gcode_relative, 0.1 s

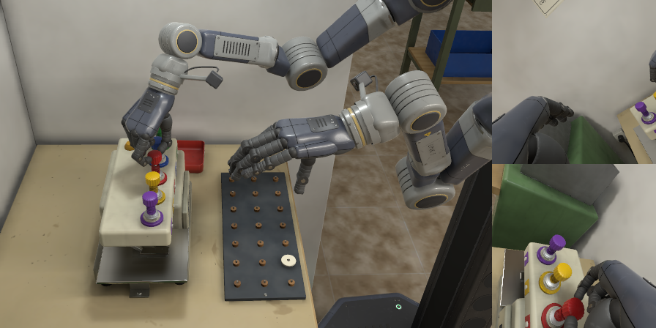R 646 -51 996, 0 0 -100, 65 76 0, 12, tips 17 28 107, 17 65 108, 7 46 62, -10 43 56, -22 42 51. L 467 191 1138, 47 0 -88, -88 -1 -47, 96, tips 15 12 123, 21 -106 124, 4 -106 125, -13 -107 122, -28 -104 102. Base. Camera 610 819 1661, -13 -78 -62, -99 14 4

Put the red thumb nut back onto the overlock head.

T1 G91 G1 X-0.1 Y0.0 Z-0.7 A0.0 B0.0 C0.0 S0.0
